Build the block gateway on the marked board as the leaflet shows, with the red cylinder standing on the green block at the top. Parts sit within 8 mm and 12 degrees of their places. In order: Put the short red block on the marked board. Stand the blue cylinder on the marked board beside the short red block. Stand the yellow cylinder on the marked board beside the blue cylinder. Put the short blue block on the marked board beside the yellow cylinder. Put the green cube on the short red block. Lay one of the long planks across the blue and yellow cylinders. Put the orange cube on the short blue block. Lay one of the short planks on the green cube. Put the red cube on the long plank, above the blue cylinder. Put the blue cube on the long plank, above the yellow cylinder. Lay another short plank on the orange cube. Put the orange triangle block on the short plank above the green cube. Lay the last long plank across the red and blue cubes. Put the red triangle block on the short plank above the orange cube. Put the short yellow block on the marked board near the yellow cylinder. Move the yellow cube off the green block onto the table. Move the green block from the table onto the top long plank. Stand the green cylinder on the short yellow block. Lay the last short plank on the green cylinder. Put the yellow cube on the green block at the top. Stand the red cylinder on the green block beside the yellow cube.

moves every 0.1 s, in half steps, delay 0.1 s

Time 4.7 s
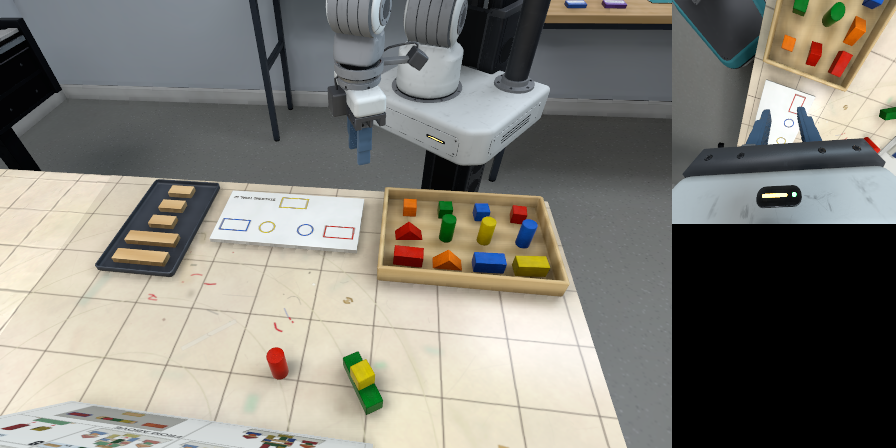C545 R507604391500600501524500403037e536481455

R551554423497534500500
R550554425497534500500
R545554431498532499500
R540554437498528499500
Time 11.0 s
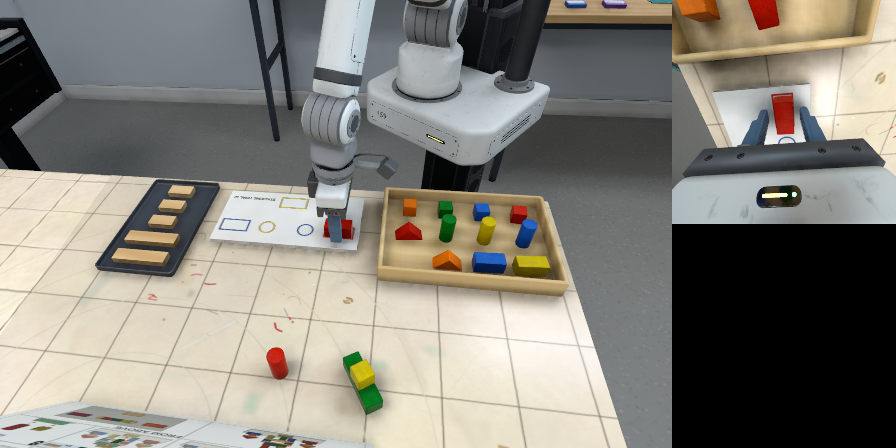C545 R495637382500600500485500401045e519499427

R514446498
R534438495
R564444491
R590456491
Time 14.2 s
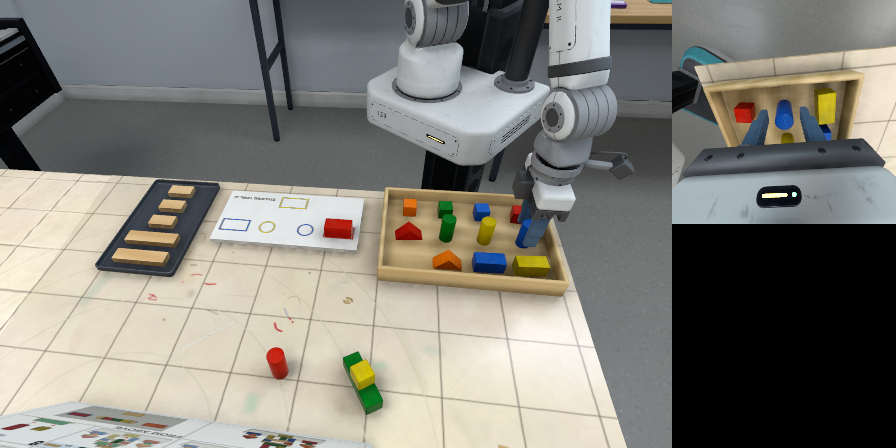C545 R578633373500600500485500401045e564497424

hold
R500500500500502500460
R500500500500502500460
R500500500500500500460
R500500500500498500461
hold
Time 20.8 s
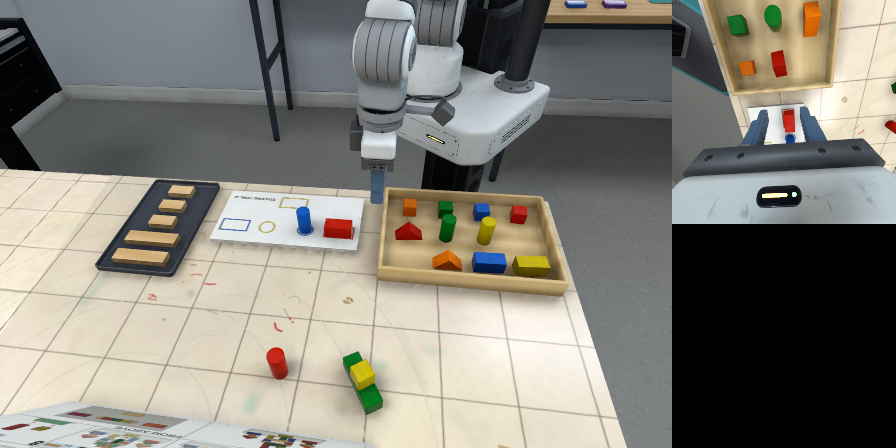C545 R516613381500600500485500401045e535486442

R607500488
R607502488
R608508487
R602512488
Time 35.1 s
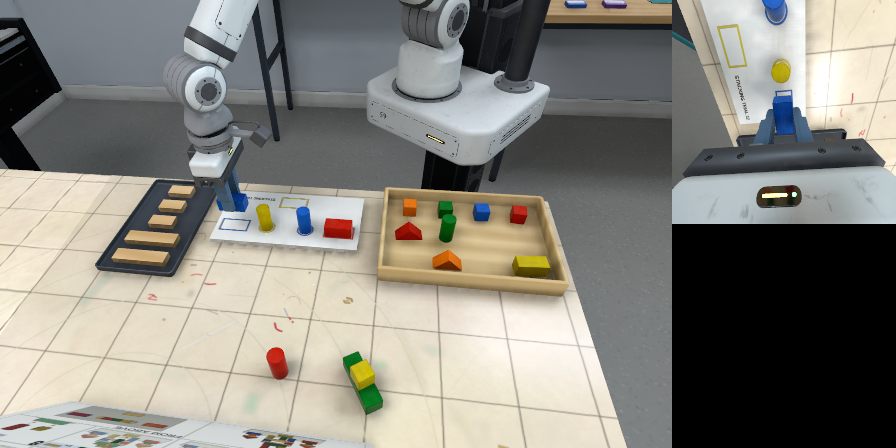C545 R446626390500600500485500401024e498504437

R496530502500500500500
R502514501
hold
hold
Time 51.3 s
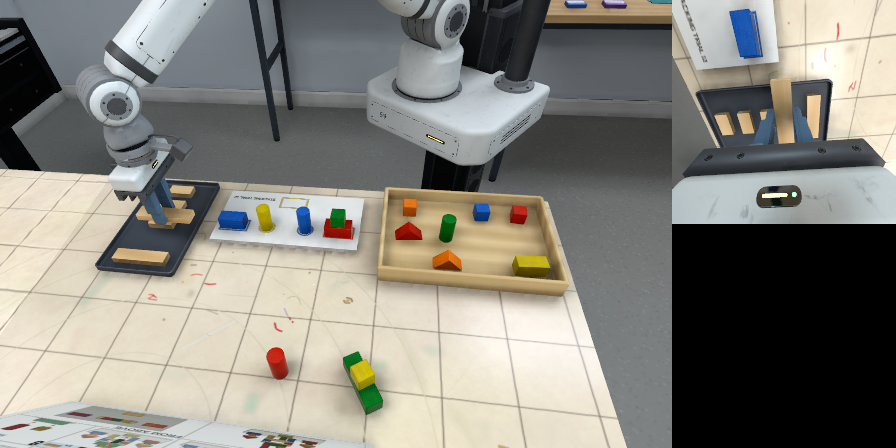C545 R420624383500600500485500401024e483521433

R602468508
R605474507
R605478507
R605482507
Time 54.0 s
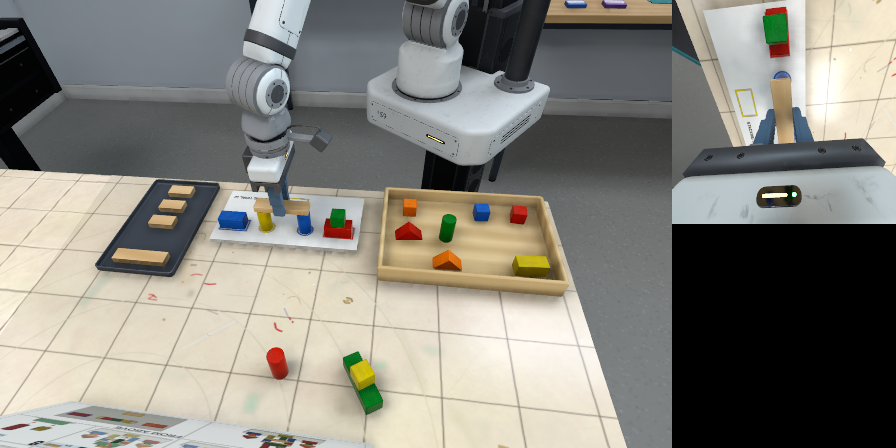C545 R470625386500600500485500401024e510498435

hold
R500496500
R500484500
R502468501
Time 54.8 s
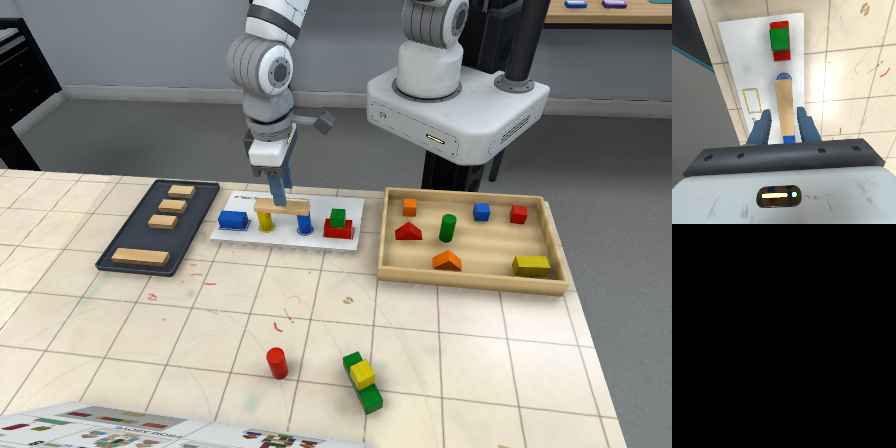C545 R473617387500600500485500401037e515493439

R598490517
R601500516
R603508516
R602514518
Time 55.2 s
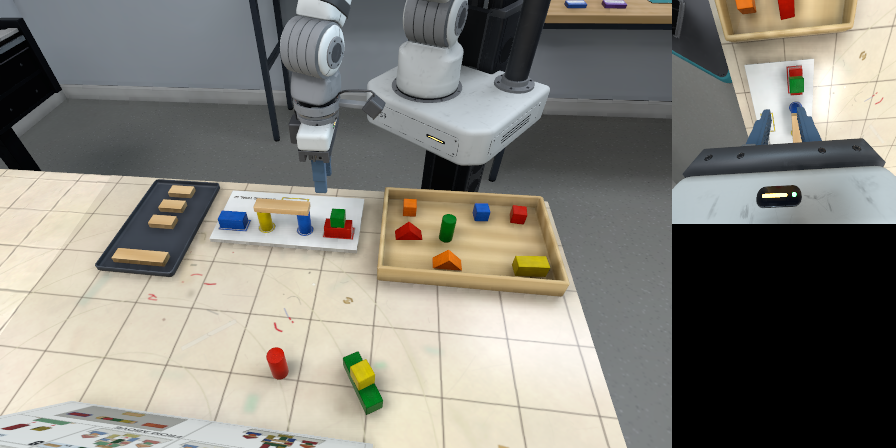C545 R492614390500600500486500401037e526487444

R601518516500498500500
R598524517
R590528513
R580530513
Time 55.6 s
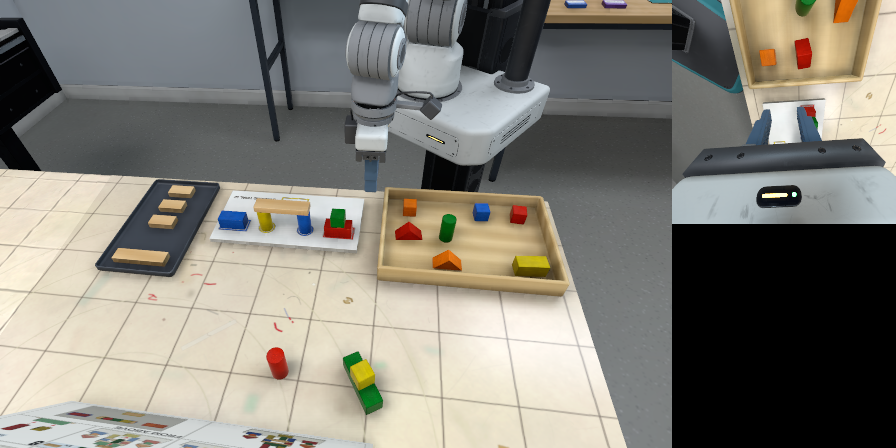C545 R514618393499600500487500401037e534485446

R566532510
R551534509500498497500
R534534505
R518528503
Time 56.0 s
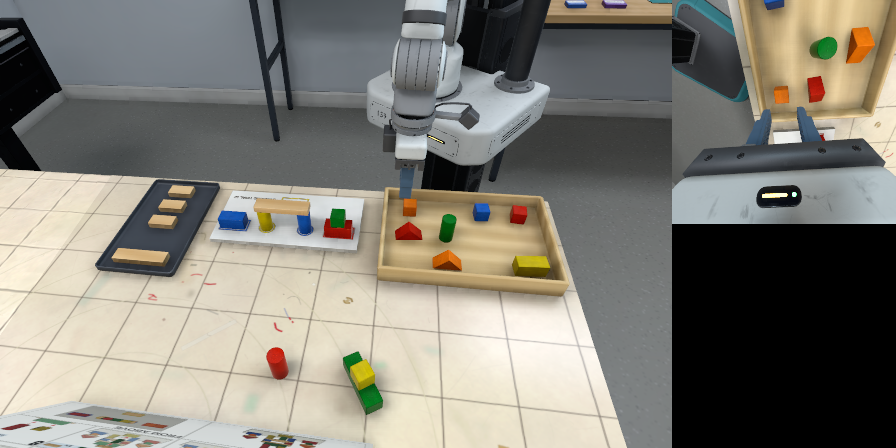C545 R528625395500600500487500401037e539486442

R507516500
hold
hold
hold
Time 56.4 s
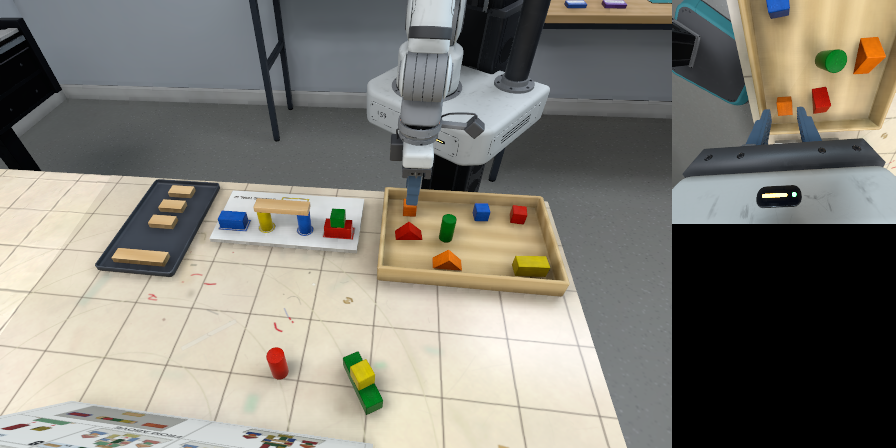C545 R530629396500600500488500401037e539487438

R498516499500502500500
R498532499
R498538499
R498530499
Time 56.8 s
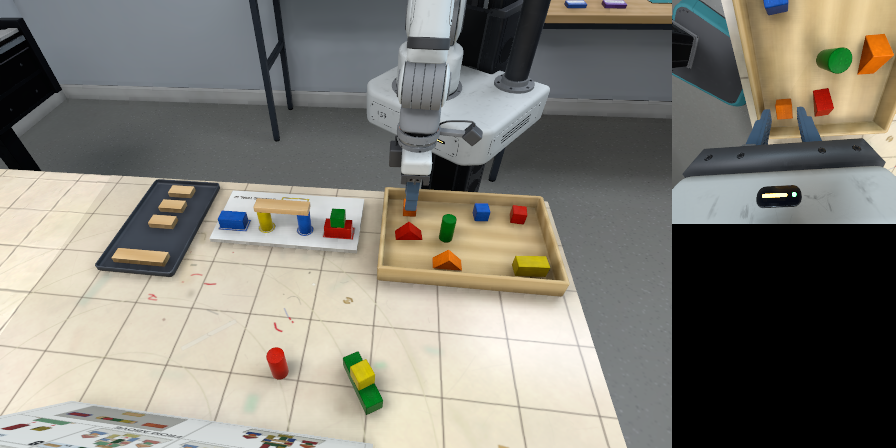C545 R530633395500600500487500401037e539489435

R500522500
R500516500
hold
hold
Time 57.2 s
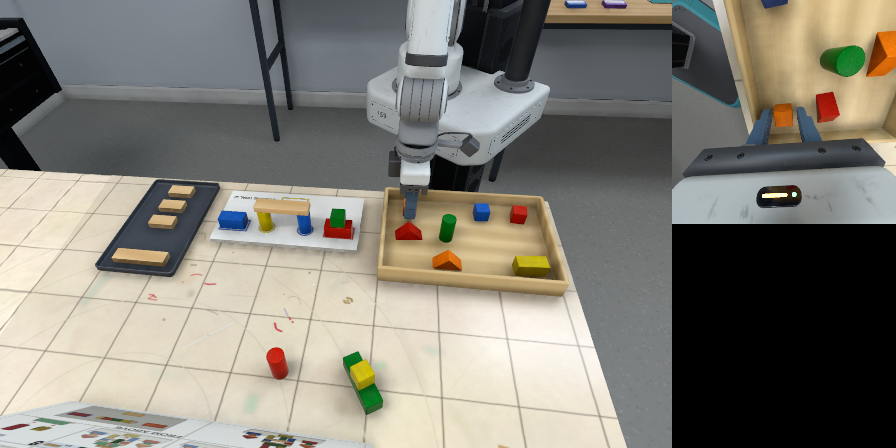C545 R530638395500600500487500401037e537492430

hold
R500500500500500500463
hold
hold
hold
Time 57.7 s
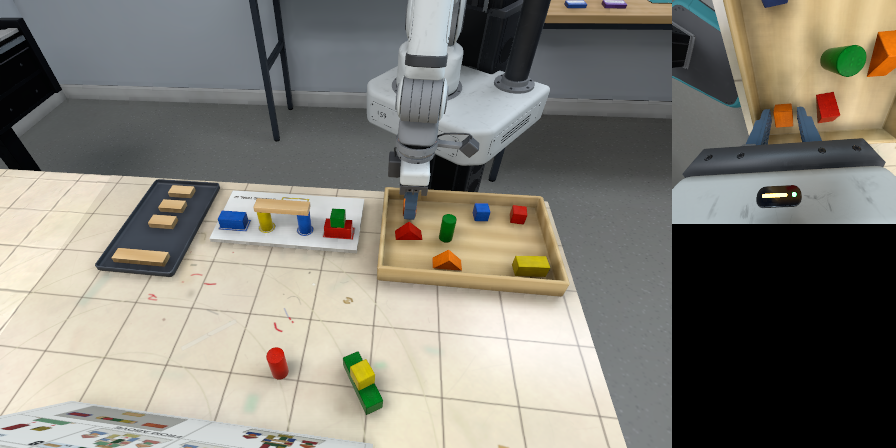C545 R530638395500600500487500401034e537492430

hold
hold
R500490500
R500474500
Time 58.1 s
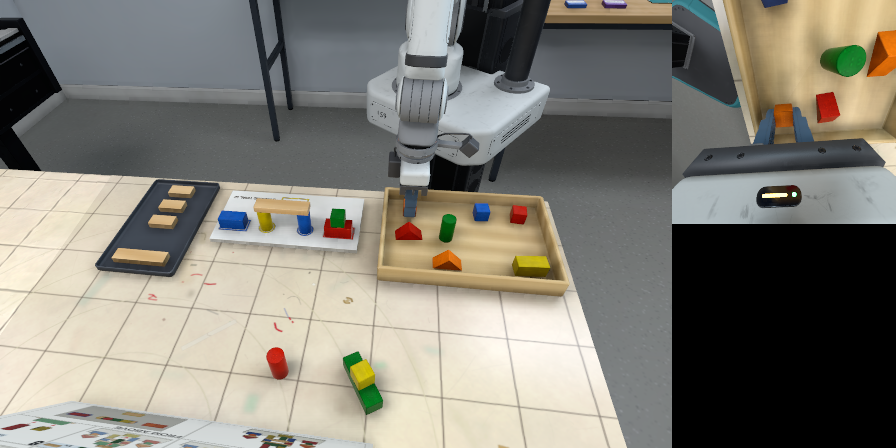C545 R530638395500600500487500401024e537492430

R492456501
R477446500
R452442496
R429446494
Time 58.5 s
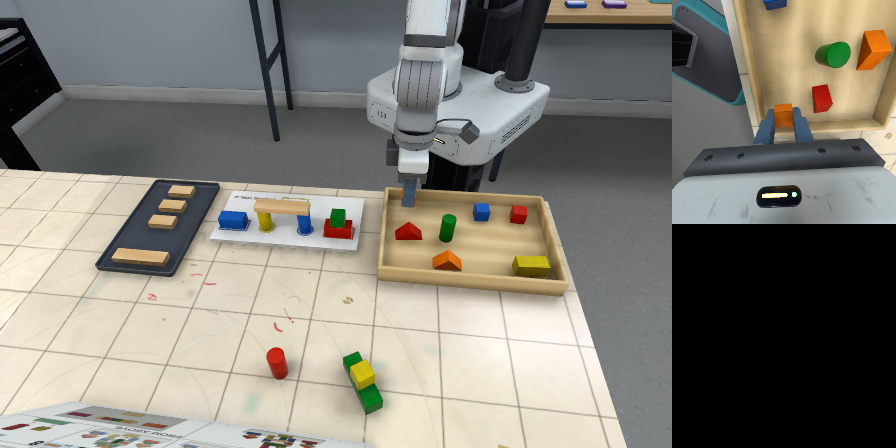C545 R528630395500600500487500401024e538488437

R409454494
R401464495502502501500
R396470494
R395476493
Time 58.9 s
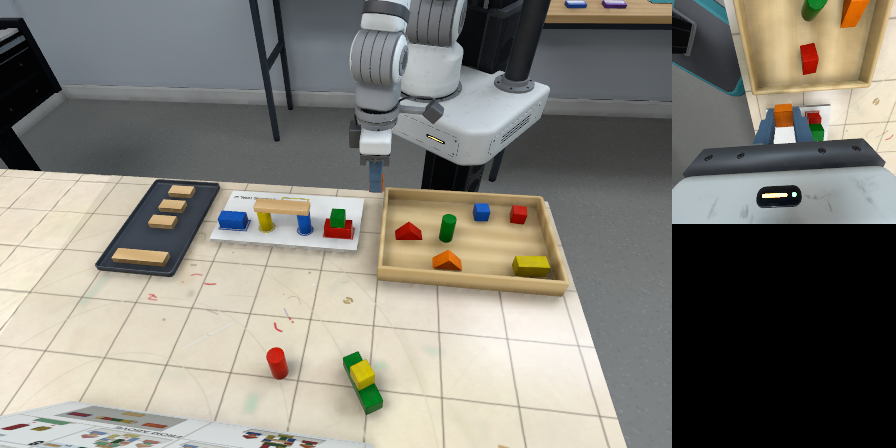C545 R511620394501600500486500401024e532486445

R393482492
R393486492
R392490493
R392494493
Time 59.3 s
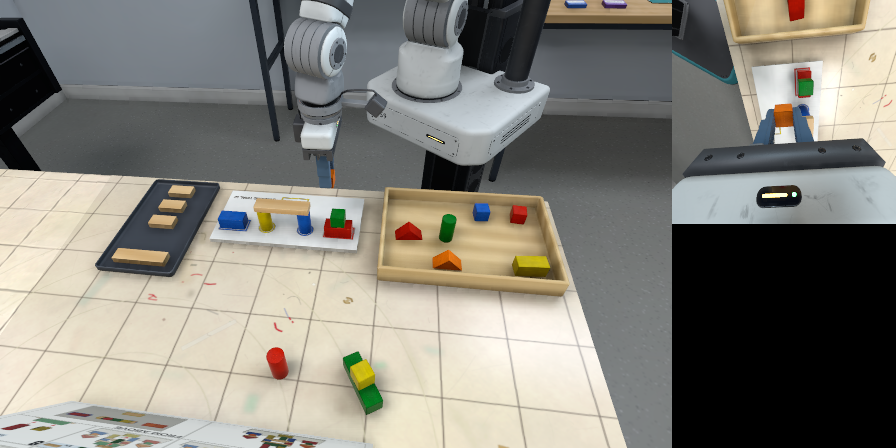C545 R488615393501600500486501401024e523488445

R392498493
R392504493
R396510494499502502500
R405518493
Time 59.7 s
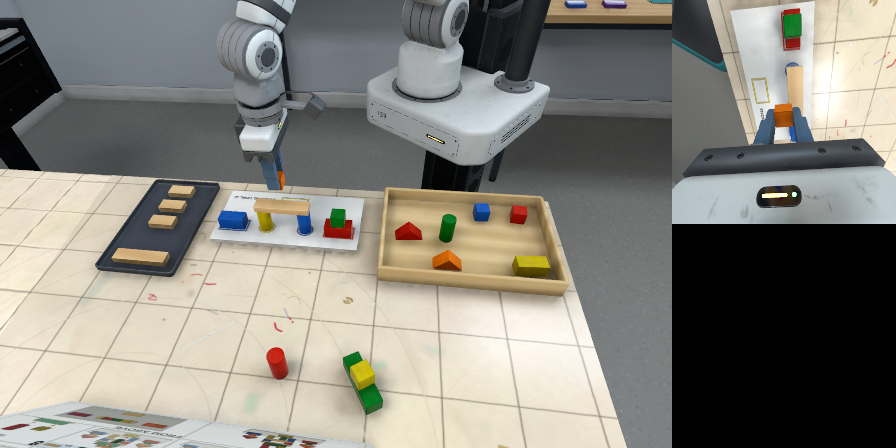C545 R466615391501600501486501401024e512493442

R419526494
R435534496
R455536496
R477534497
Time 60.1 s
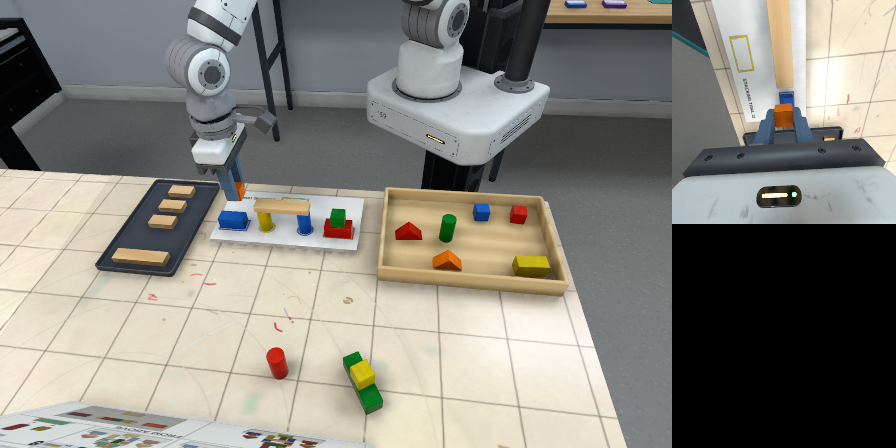C545 R448620390500600500485500401024e500501438

R488524499
R497512500500500500500
hold
hold
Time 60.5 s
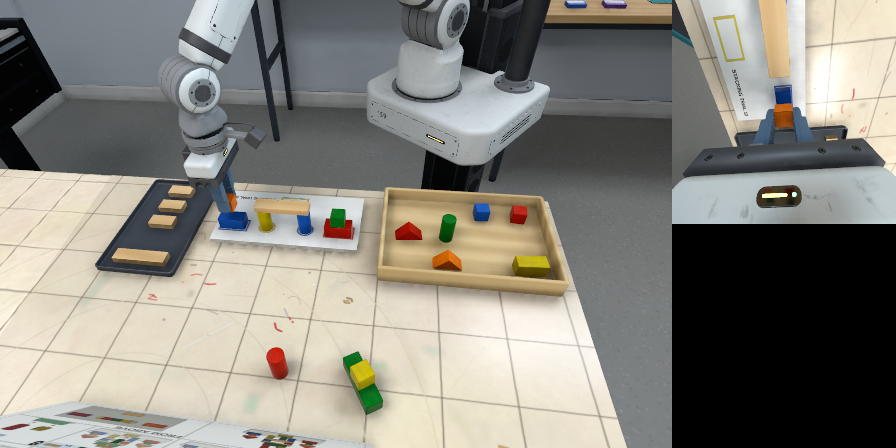C545 R445626390500600500485500401024e497505436

hold
R500510500
R500520500
R500524500
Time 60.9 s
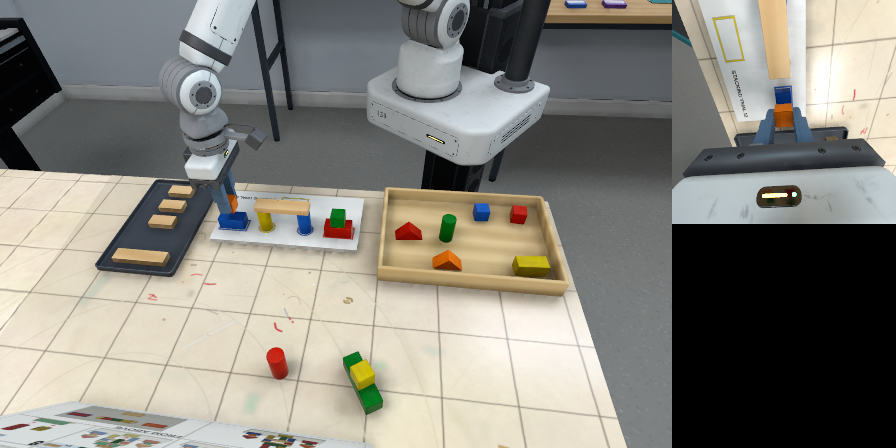C545 R445627390500600500485500401024e497505436

R500518500
R502510501
R502506501
hold
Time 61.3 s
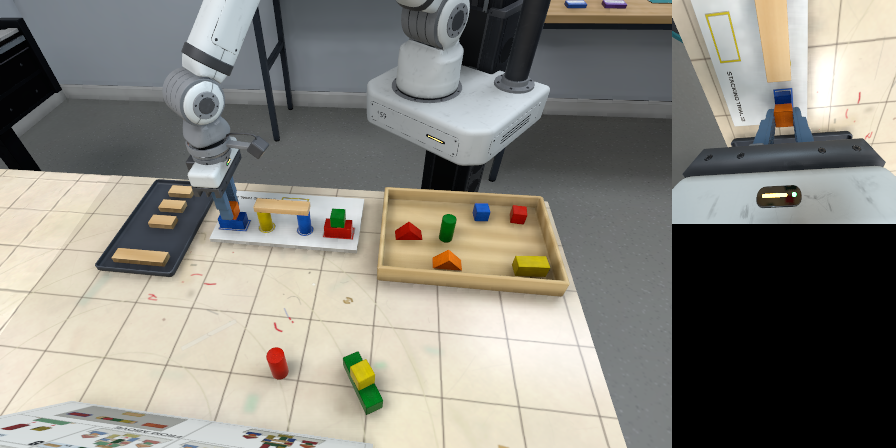C545 R445630390500600500485500401024e495507435

hold
R500500500500500500512
hold
hold
hold
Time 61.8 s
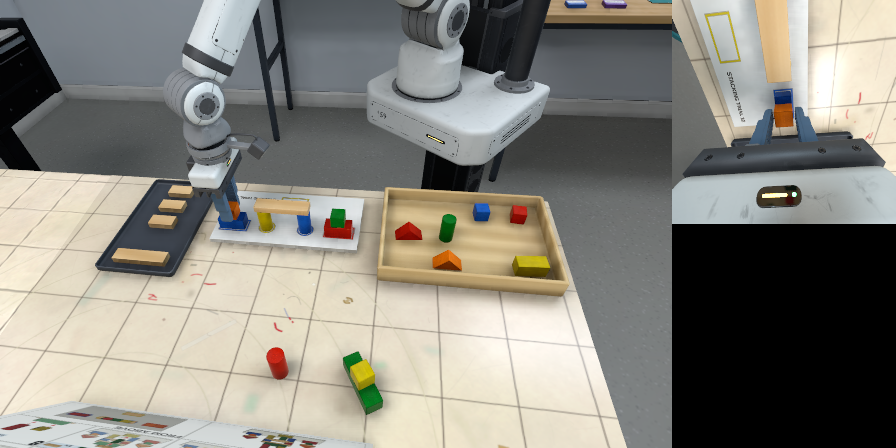C545 R445631390500600500485500401035e495507435

R500498500
R500482500
R499464502
R492446501
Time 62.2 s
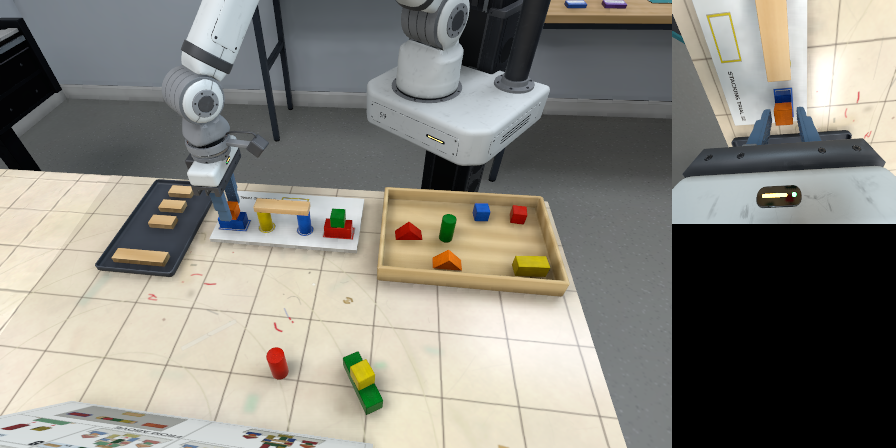C545 R445628390500600500485500401036e495507435

R478440503
R448456506
R418478508
R402504511
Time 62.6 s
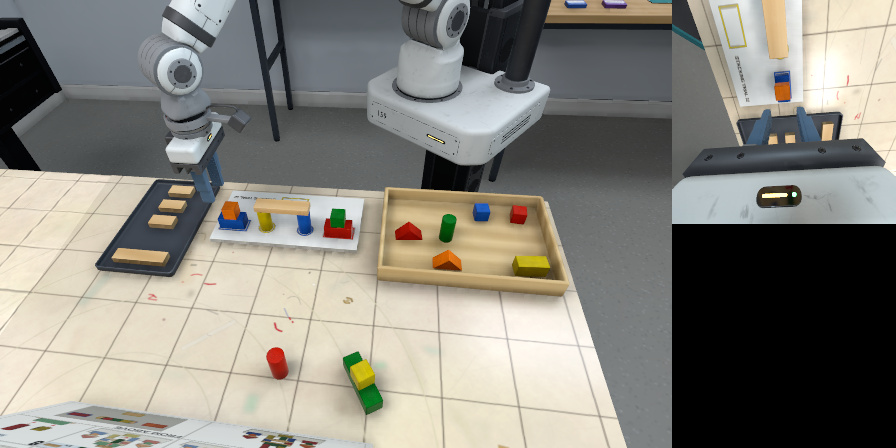C545 R437618391500600500485500401036e496504439

R399520511
R406532511
R417540510
R437544507
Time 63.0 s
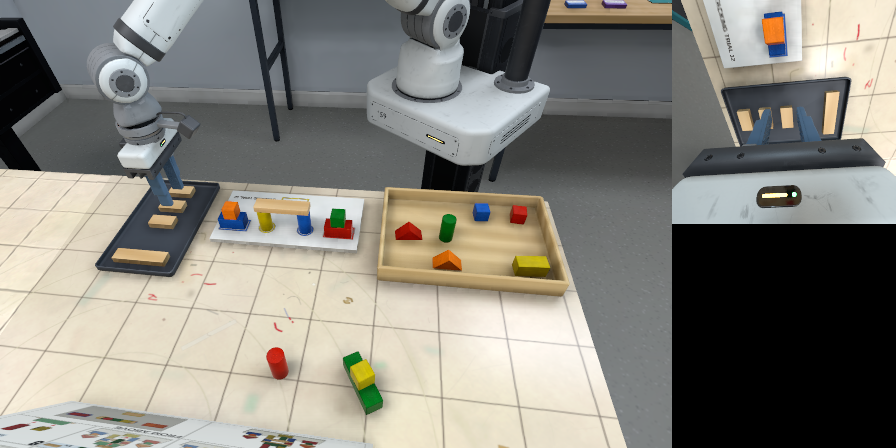C545 R417623393501600500485500401036e484514438

R454544505
R472540504
R486532502
R494518501
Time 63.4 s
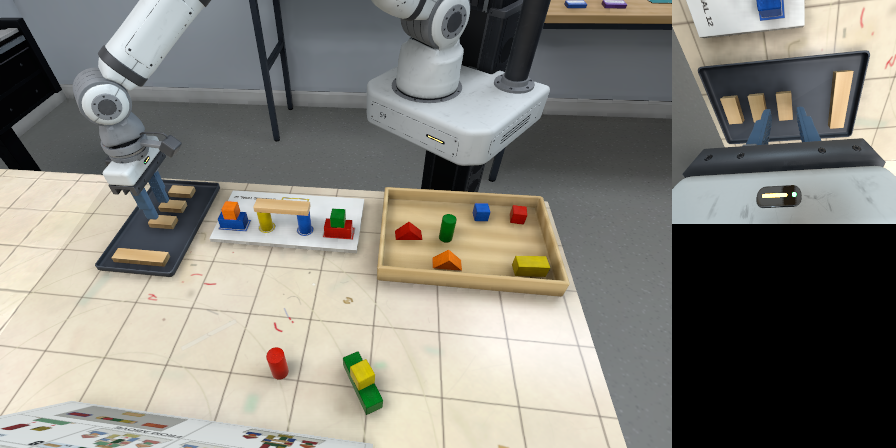C545 R408632394501600500485500401036e476525437

hold
hold
hold
hold
R501512498
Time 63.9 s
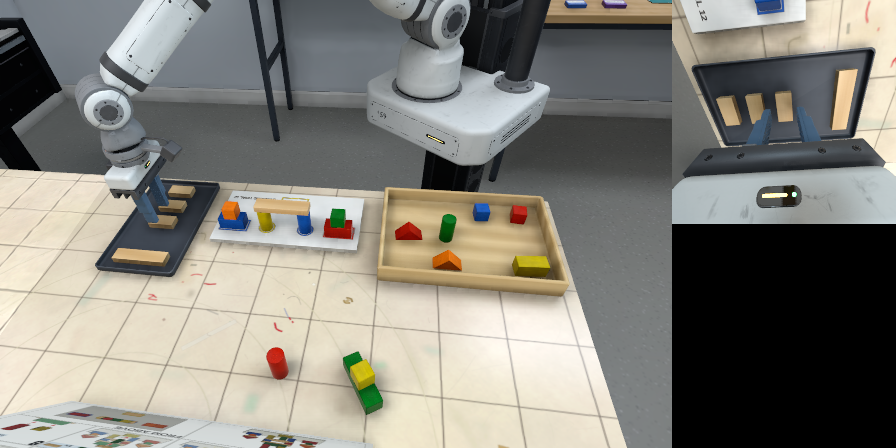C545 R408633394500600500485500401036e475526437

R501524498
R500528500
R500524500
R500518500
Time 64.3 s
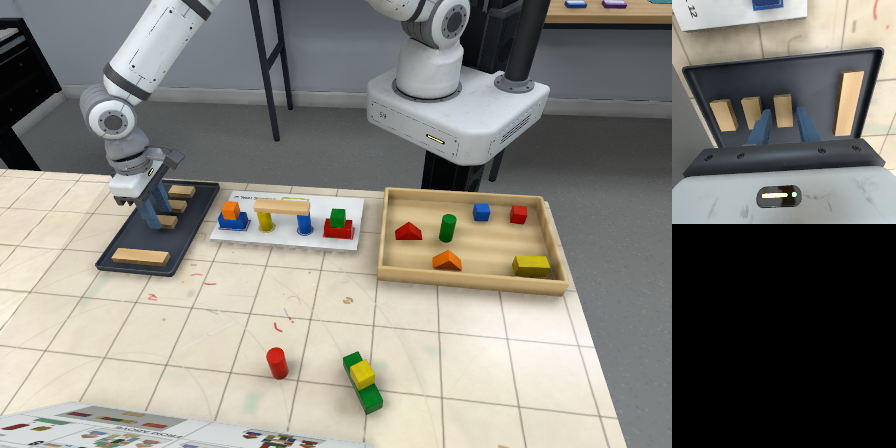C545 R408637394500600500485500401036e475528436

R500512500
hold
hold
R500500500
hold
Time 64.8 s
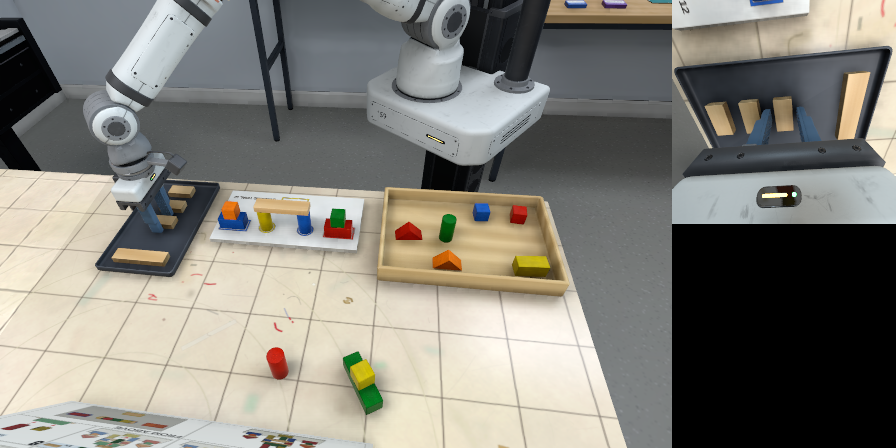C545 R408640394500600500485500401036e474530436

R500500500500500500464
hold
hold
hold
hold
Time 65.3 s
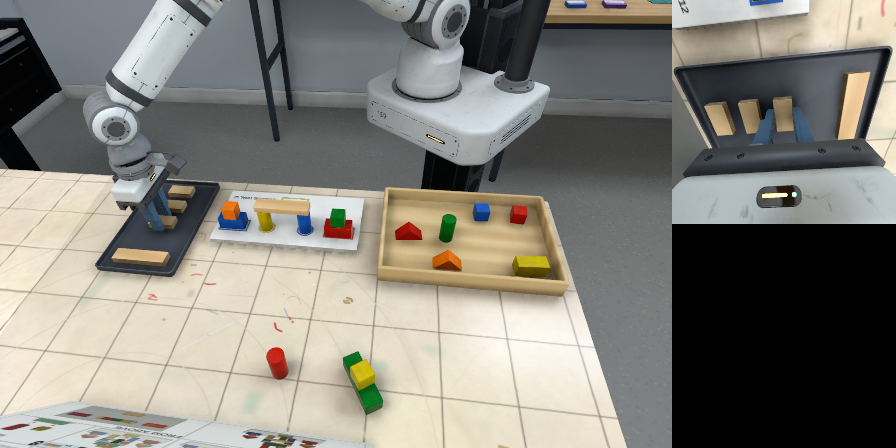C545 R408640394500600500485500401025e474530436

hold
R500496500
R502482501
R503464500
R514446498
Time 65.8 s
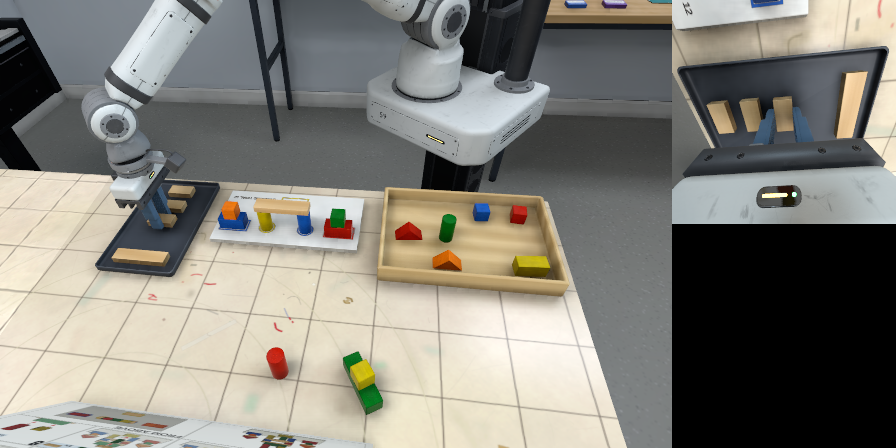C545 R408638394500600500485500401024e474529436

R531438496
R558440494
R580446491
R597456488
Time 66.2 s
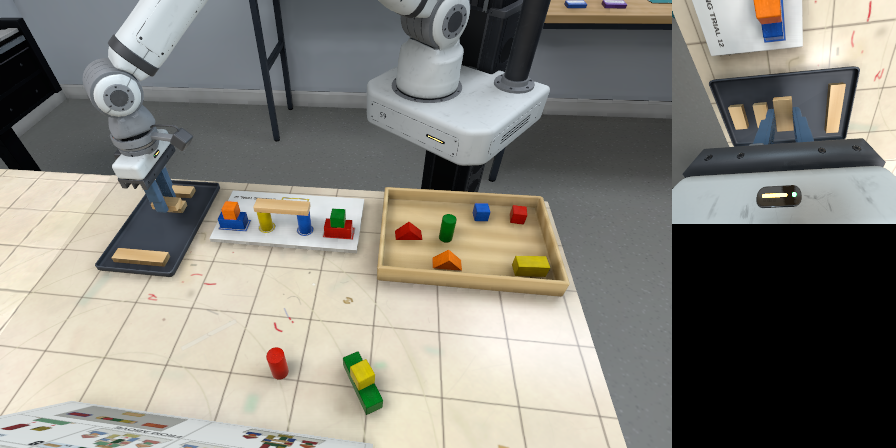C545 R416626393500600500485500401024e481519437

R602464488
R605470487
R607474486
R608480487
